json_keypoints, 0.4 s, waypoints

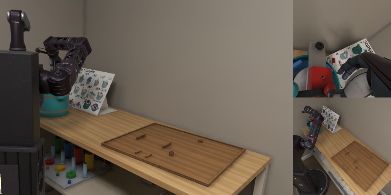R 619 -3 281, 3 -2 -100, 100 1 3, 33, tips 19 19 105, 20 66 105, 5 64 106, -8 33 56, -18 33 50. Base. Camera -1143 -438 547, 97 -8 -22, -7 -100 7
{"arm": {"points": [615.0, -1.3, 400.5, 592.1, -3.6, 279.7, 645.3, -3.0, 281.4], "thumb": [18.6, 19.1, 105.1], "index": [20.0, 66.1, 105.4], "middle": [5.4, 63.6, 105.7], "ring": [-8.1, 33.5, 56.3], "little": [-17.6, 33.1, 50.2]}, "base": [0.0, 0.0, 0.000]}

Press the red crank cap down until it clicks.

{"arm": {"points": [614.9, -1.3, 400.3, 596.3, -3.6, 279.7, 640.9, -3.1, 281.1], "thumb": [48.8, 86.1, 63.0], "index": [21.6, 116.2, 85.5], "middle": [3.4, 125.3, 89.9], "ring": [-15.6, 120.5, 82.7], "little": [-34.0, 101.1, 73.5]}, "base": [-0.1, 0.1, 0.000]}
